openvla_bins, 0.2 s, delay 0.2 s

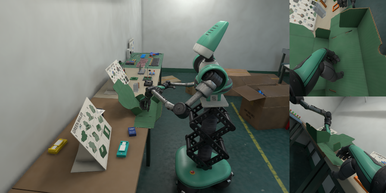R 119 -9 1978, -48 85 -19, -46 -44 -77, 54, tips 15 12 124, 21 81 125, 4 81 125, -12 82 122, -28 84 109. L 18 110 1695, -2 97 23, 37 22 -90, 37, tips 15 -21 124, 21 -72 125, 4 -73 125, -12 -73 121, -27 -75 109. Base. Camera 824, 0 -91 -41

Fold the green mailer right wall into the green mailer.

126 116 117 118 126 127 143 128 128 128 128 128 128 128 128 128 128 128 128 128 128 128 128 128 128 128 128 128 118 128 128 128 128 128 128 128 128 128 128 128 128 128 128 128 128 128 128
